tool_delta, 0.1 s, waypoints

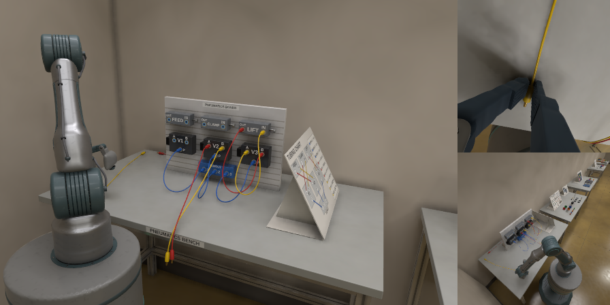R -493 582 1219, 33 95 -2, 94 -33 -5, 11. Base. Camera 593, 1 31 95, 100 -3 0

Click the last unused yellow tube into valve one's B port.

R499500502500499499497 B500501500
